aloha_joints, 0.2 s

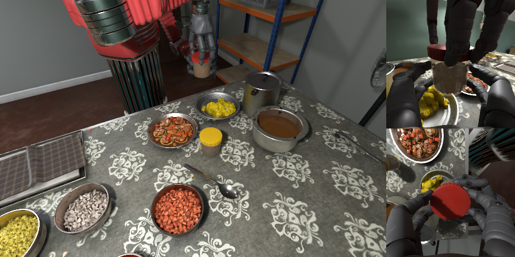R joints 97 42 -87 117 -84 94 124, 427 -152 226, 1 0 -100, -65 76 -1, 59, tips 19 -38 146, 18 37 147, -18 37 146, -18 -38 146. L joints 16 12 -40 111 -107 36 -137, 425 -148 177, 27 -96 0, -96 -27 0, 58, tips 18 36 146, 18 -38 147, -18 -38 147, -18 35 146. Torso joints 490. Camera 645 -842 545, -26 67 -70, 94 33 -4
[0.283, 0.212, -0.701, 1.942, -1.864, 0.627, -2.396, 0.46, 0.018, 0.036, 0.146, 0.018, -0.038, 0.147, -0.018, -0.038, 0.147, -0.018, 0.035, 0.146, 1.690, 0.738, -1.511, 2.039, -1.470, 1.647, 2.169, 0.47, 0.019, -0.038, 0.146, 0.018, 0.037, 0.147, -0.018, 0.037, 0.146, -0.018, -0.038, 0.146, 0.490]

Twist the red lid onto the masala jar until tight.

[0.276, 0.209, -0.700, 1.948, -1.889, 0.621, -2.381, 0.35, 0.018, 0.000, 0.133, 0.018, 0.015, 0.124, -0.018, 0.015, 0.123, -0.018, -0.014, 0.124, 1.690, 0.738, -1.511, 2.038, -1.468, 1.647, 2.181, 0.35, 0.019, -0.004, 0.135, 0.020, -0.011, 0.127, -0.016, -0.012, 0.125, -0.016, 0.011, 0.126, 0.490]
